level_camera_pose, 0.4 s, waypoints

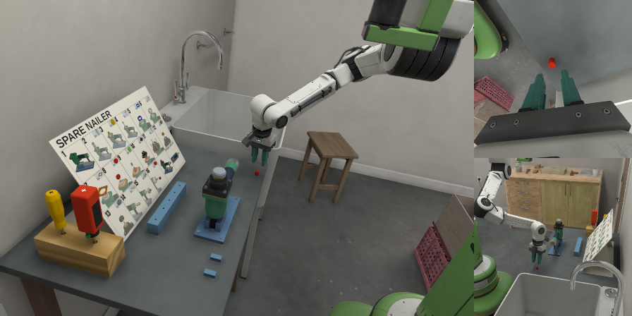R 153 592 966, 9 99 12, -87 2 49, 30. Base. Camera 657, 6 52 85, 99 -11 0
R538648492509599512413502549030 B500500500

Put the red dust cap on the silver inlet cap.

R539659492508598516412500547030
